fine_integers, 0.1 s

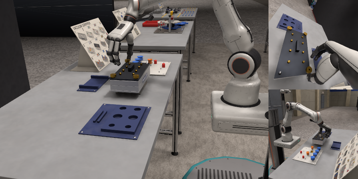R 634 -81 108, 0 0 -100, 51 86 1, 67, tips 15 20 176, 34 109 178, 9 109 178, -14 57 94, -30 56 84. Base. Camera 251 1203 468, 23 -90 -37, -97 -23 -4
63438,-8097,10788,8329,30260,86,6710,1516,2041,17593,3391,10870,17796,924,10892,17761,-1382,5685,9386,-3009,5578,8437,0,0,0

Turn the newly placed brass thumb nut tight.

62495,-6158,10811,8320,30287,34,7729,1933,1317,17592,3391,11329,17796,924,11348,17762,-1387,5684,9396,-3055,5590,8411,1,21,5
